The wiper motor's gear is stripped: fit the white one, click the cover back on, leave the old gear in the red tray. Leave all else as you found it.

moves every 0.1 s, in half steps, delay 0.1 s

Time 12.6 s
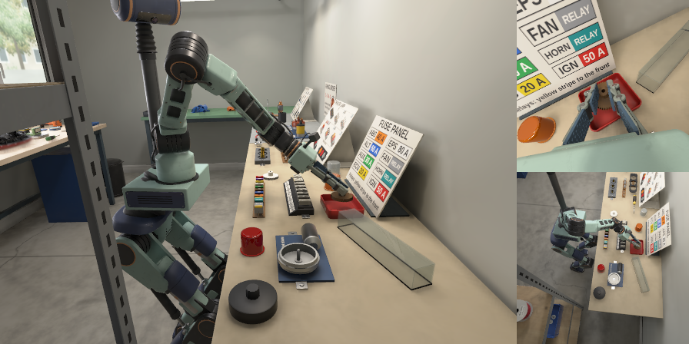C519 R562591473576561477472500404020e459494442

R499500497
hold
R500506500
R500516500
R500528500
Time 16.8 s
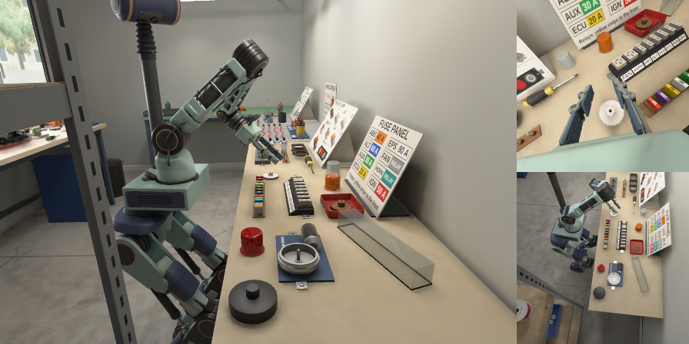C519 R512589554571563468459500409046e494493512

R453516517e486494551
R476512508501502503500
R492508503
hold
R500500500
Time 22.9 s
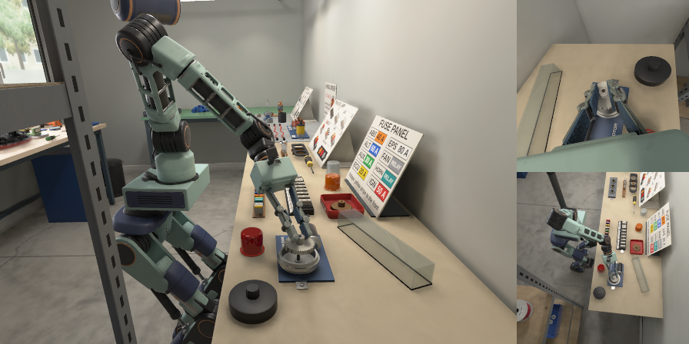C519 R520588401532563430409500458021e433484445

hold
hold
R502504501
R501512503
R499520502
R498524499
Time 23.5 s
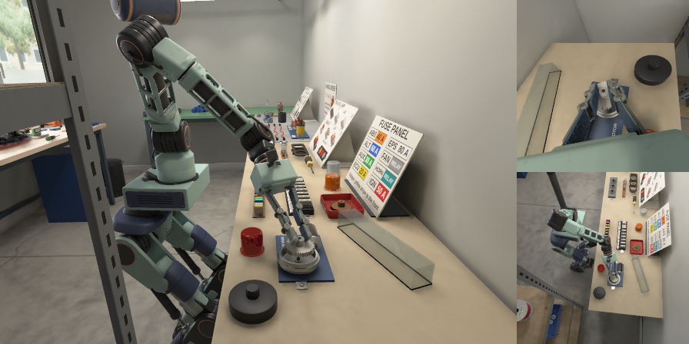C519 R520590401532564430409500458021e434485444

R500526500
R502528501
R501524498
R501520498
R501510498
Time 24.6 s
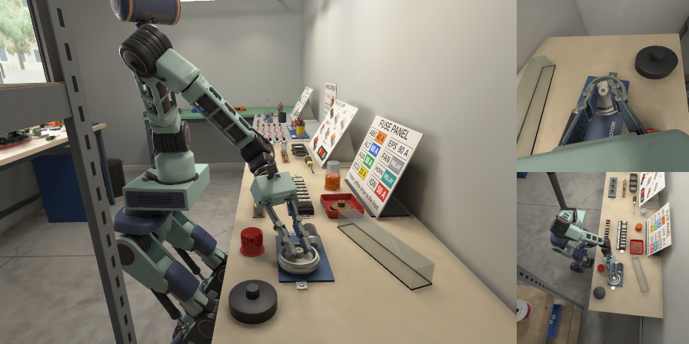C519 R520598401532564430409500458034e437490439

hold
hold
R500492500e496498500
R500478500e490488511
R494464495498502499509e484476523
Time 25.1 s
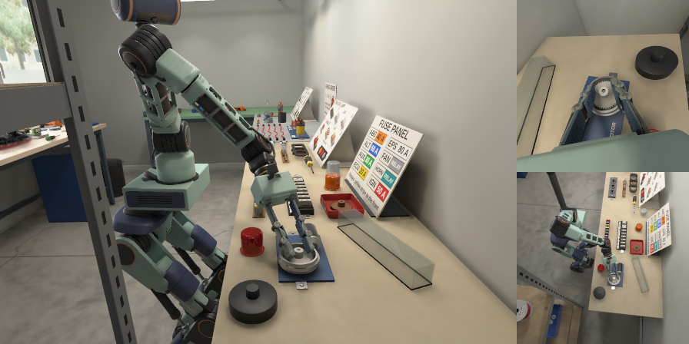C519 R520595401532564430409500459037e436489440

R484458487e475468532
R466464470498504499500e465470529
R446474448496506498500e456480520
R432486435494508499500e452490512
R425494431494508499500e453498505
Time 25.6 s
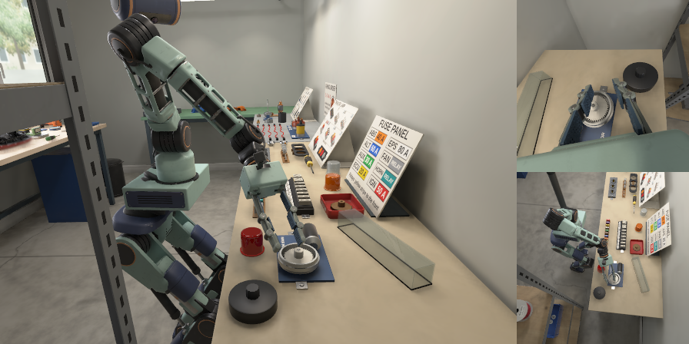C519 R509587391529561427407500463046e426483446

R430498435495508497500e455502500
R436500441495508497500e462506496
R450502452496506498500e471508495
R465504467496506500500e480508495
R480502481e491506496
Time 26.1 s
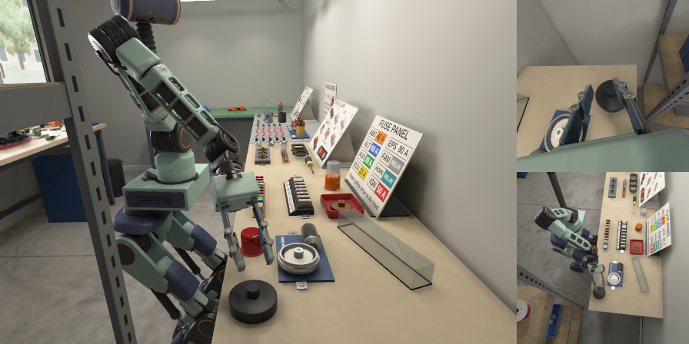C519 R494588377526558423405500469046e416484445

hold
hold
hold
hold
hold
R502512492
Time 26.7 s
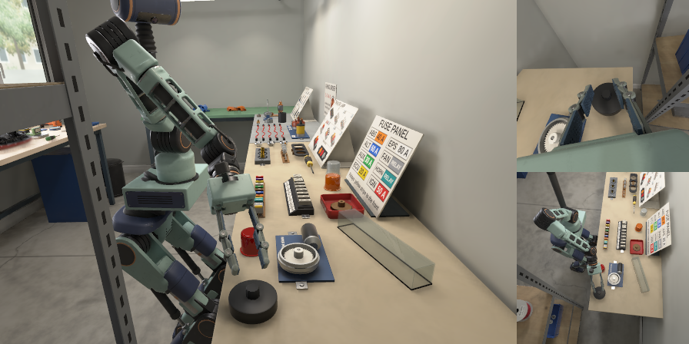C519 R493588376525557422405500469046e416484445

R505526485
R506542483
R506546487
R502540492
R501528498
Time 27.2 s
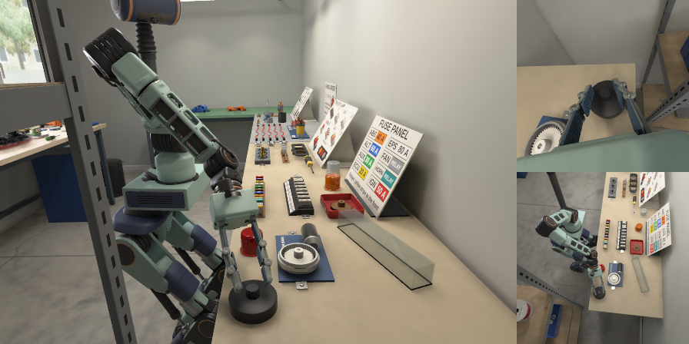C519 R494597372525557422405500469046e417493436

R499514502
hold
hold
R500500500500500500460
R500500500500500500460
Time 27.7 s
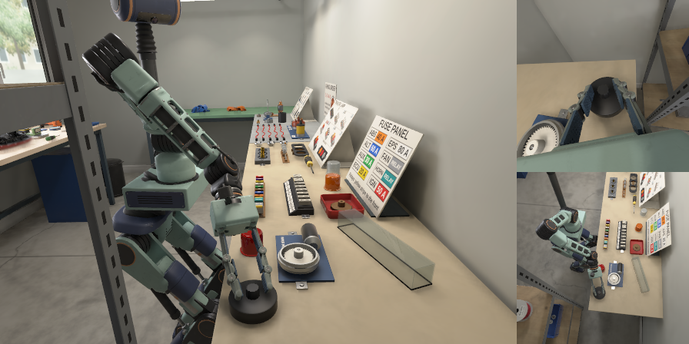C519 R494599373525557422405500469043e418494435

R500500500500500500460
R500500500500500500468
hold
hold
hold
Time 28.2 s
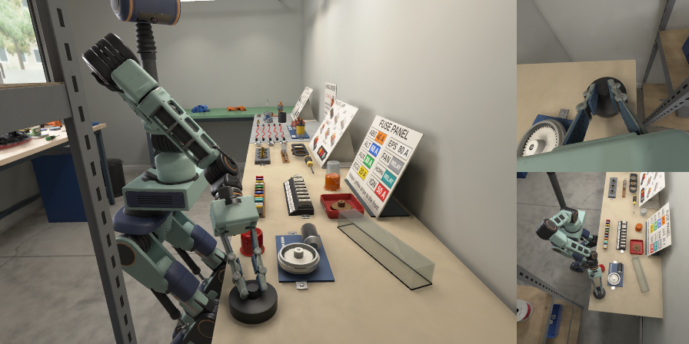C519 R494599373525557422405500469024e418494435

hold
R500482500e492488512
R502462501e494472526
R507440508e500452545
R517430520500498500500
R538442544500494500500
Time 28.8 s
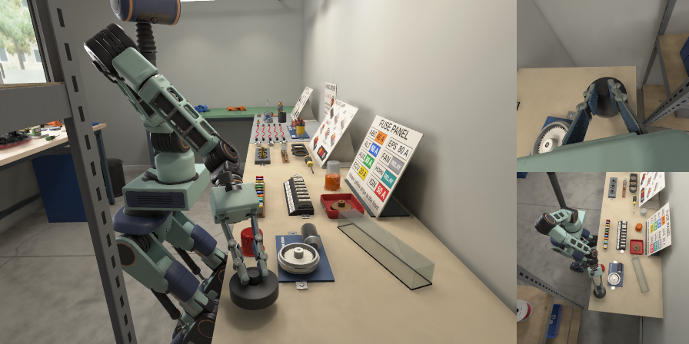C519 R496588374526557422405500468024e418485443

R561460566500492500500
R572482579500492500500e541486516
R573496582500492500500e542498501
R569504577500492500500e545506491
R562508569500492500500
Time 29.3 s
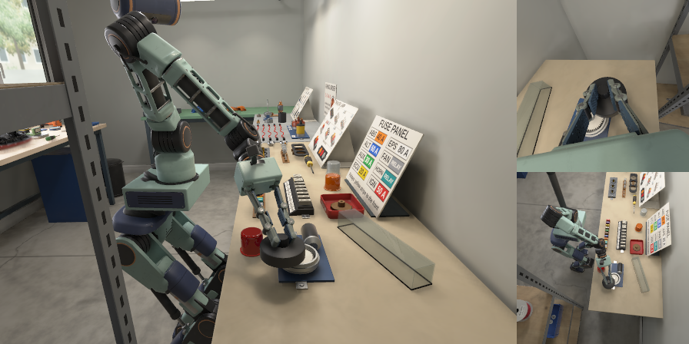C519 R513583394531557424408500462024e429481448

R541516548500494500500
R523520525
R509514509501498498500
R503504504
hold
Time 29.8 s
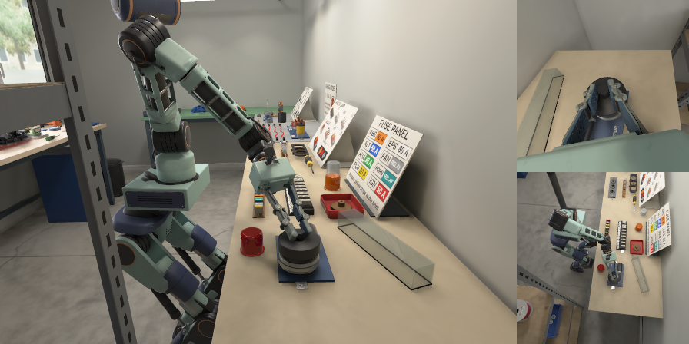C519 R519586402534557425409500459024e434484445

hold
R501508498
R501516498
R500524500
R499524502
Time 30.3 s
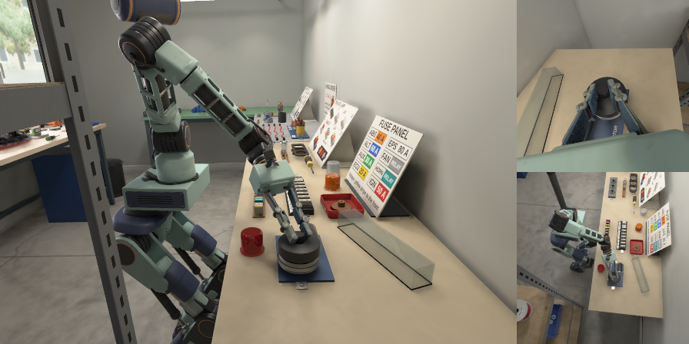C519 R520589401534557425409500459024e436486443

R497524501502500501500
R497522501504500502500
R496524504505500503500e499514484
R495532506510500503500
R495536506
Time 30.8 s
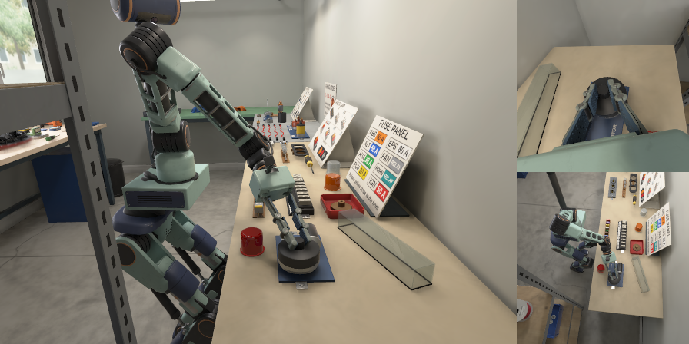C519 R519592402534557425409500459024e437489440

R492540507512500504500
R492542507
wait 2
R496526504509500504500
R497512501505500503500
R500502500502500501500
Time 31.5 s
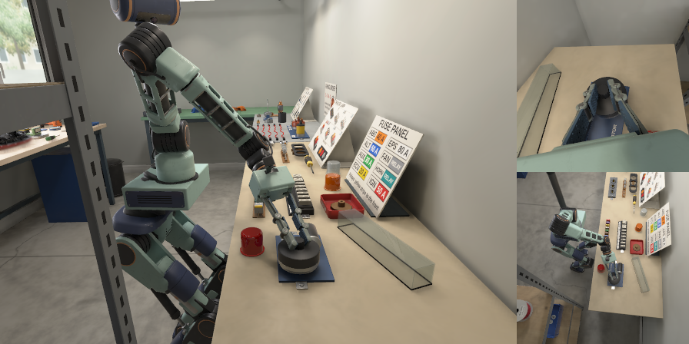C519 R519592402534557425409500459024e436488440

R500496500
hold
R500494500500500500500
hold
hold
R500496500500500500522
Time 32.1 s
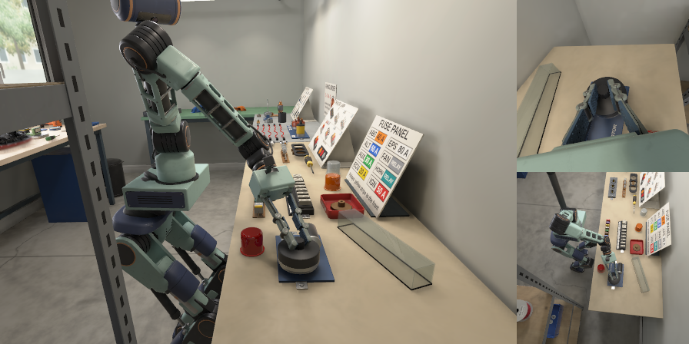C519 R519592401534558426409500459024e436488441

hold
hold
hold
hold
hold
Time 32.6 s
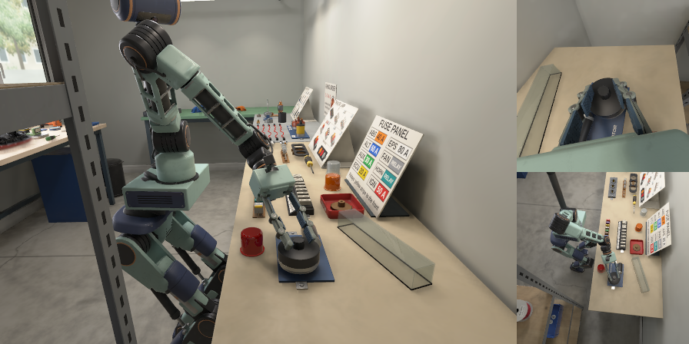C519 R520591401534557426409500459046e436487441

R500494500500500500540
R500480500500500500540
R497460505500500500540e482472531
R494438513500500500540e475454554
R489432526500500500540e475444572
R482442540500500500540e478448579
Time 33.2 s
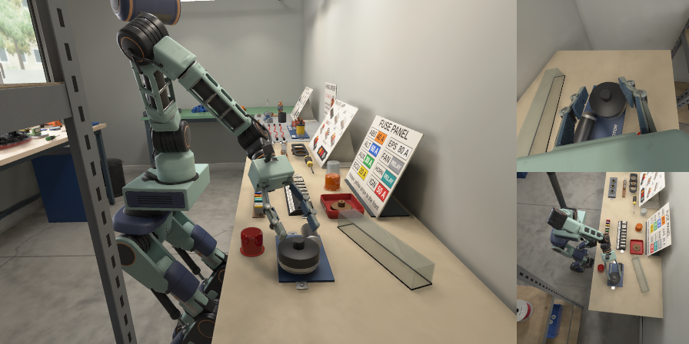C519 R519581403534557426409500459086e431478453

R481462542500500500540
R486476533499500502531
R492490521
R496498507500500500500
hold
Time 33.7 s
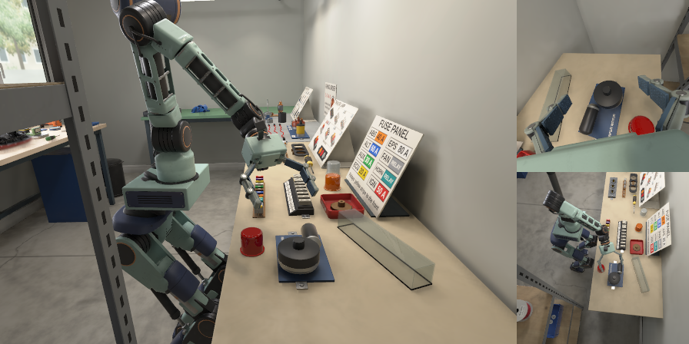C519 R515573412534557425409500459138e429471465

hold
R500500500
hold
hold
hold
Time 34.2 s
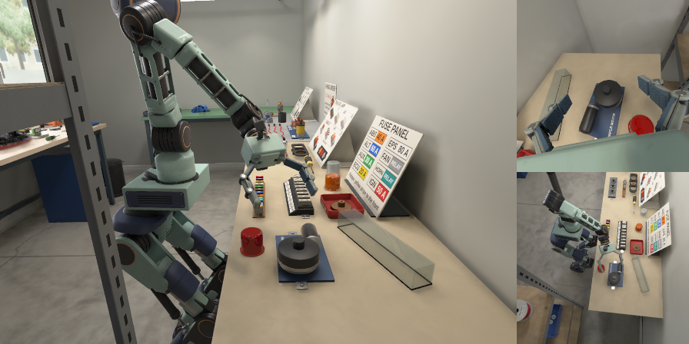C519 R515573412534557425409500458138e429471465

hold
hold
hold
hold
hold
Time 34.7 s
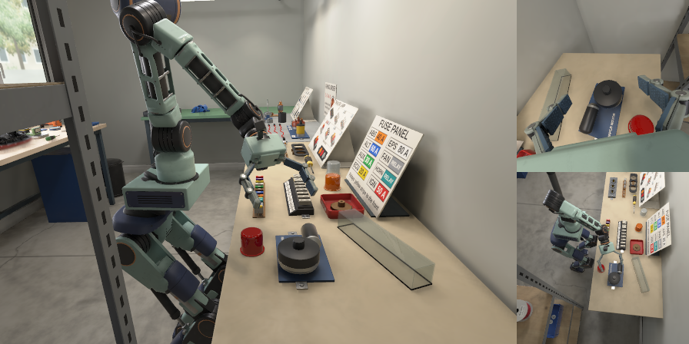C519 R515573412534557425409500459138e429471465

done
